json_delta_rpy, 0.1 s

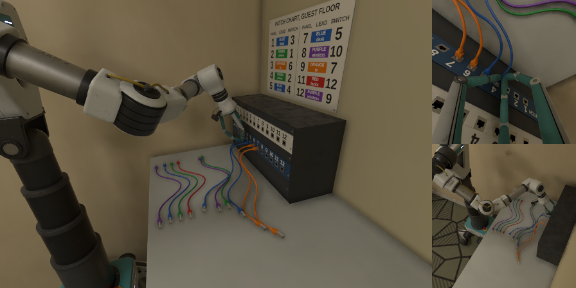R 704 87 923, 41 7 -91, -15 99 0, 3, tips 0 -14 197, 8 -1 201, 1 0 199. Base. Camera 395 -685 1262, 22 89 -40, 96 -27 -6

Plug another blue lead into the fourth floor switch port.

{"arm": {"position": {"x": -3.2, "y": 0.8, "z": 0.1}, "grip": 0.12, "thumb": {"thumb_x": 0.0, "thumb_y": 1.9, "thumb_z": 0.1}, "index": {"index_x": -1.1, "index_y": -1.1, "index_z": -1.0}, "middle": {"middle_x": 0.9, "middle_y": -1.1, "middle_z": -0.9}}}
